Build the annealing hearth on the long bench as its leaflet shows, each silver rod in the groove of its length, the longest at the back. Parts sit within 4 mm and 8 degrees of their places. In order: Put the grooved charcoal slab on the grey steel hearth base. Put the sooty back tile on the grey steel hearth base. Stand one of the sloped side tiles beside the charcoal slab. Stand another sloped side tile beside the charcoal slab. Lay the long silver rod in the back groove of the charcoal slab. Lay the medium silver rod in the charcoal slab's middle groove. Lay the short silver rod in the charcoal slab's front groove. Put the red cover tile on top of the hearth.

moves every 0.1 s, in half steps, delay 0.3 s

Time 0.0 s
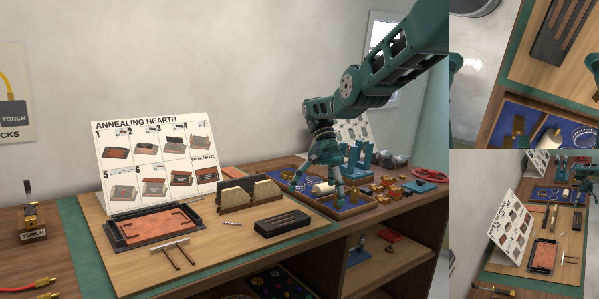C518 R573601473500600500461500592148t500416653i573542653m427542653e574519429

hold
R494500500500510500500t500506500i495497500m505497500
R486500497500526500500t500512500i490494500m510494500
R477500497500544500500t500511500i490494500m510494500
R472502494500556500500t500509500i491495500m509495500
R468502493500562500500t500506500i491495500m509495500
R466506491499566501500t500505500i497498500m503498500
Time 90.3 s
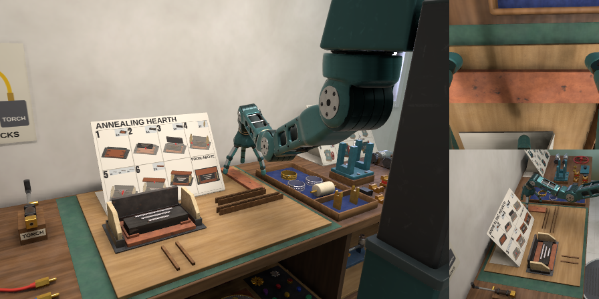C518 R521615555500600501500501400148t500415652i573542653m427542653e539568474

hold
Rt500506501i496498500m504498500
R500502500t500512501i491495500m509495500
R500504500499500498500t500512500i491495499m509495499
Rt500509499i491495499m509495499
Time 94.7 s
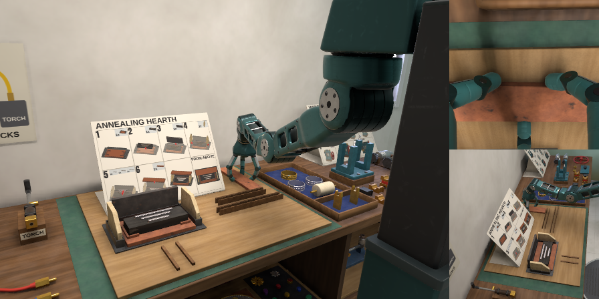C518 R520624555500600499500499400065t500462651i531518651m458524652e538568474

R502468499
R500466500
R500470500
R500482500
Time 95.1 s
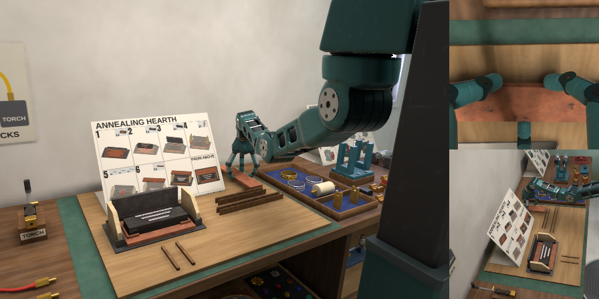C518 R520619555500600500500500400064t500463651i530518651m458524653e538568474

hold
hold
R505470486
R507438472
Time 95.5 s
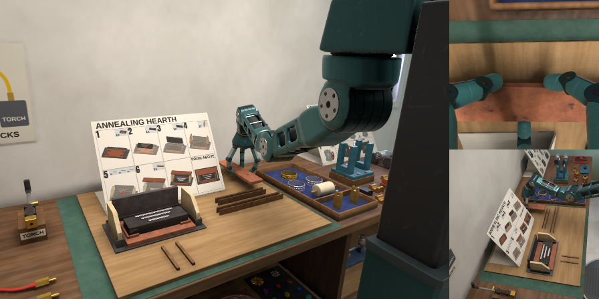C518 R520616555500600500500500400064t500463651i530518651m458524653e538568474

R510410460
R513396450
R515386446
R514384445
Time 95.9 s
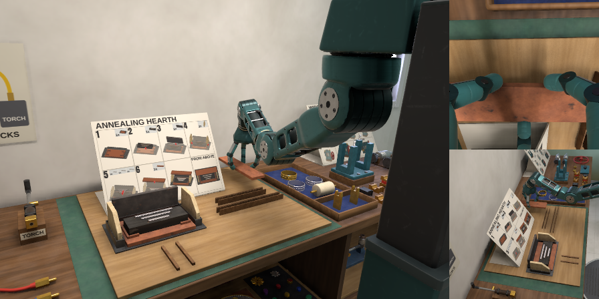C518 R521603549500600500500500400064t500463651i530517651m458524653e538570473

R514382445
R514382445498502501500
R510378450506504505500
R503382458514508505500
